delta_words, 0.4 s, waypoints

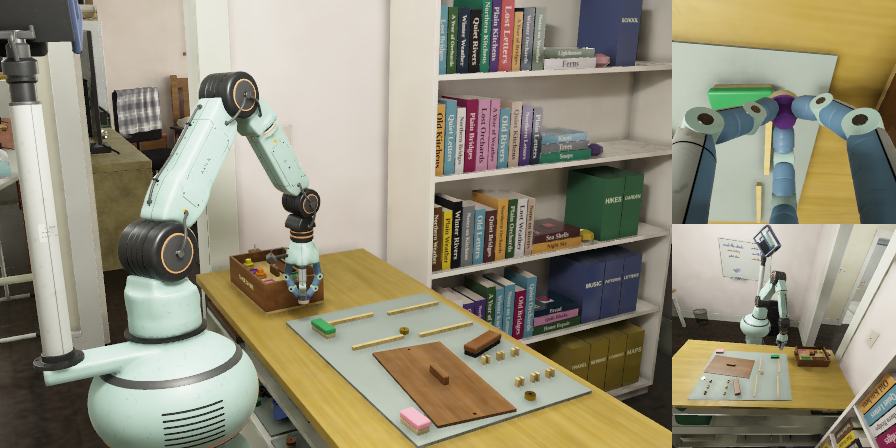R -90 677 1691, 0 100 3, -3 -3 100, 15, tips 0 -14 146, 14 8 147, -14 8 147. Base. Camera 1586, 0 28 96, 100 1 0

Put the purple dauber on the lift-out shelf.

R left 71 up 26 away 127 tipaway 1 ccw 3 close 14t500507497i487493493m513493493
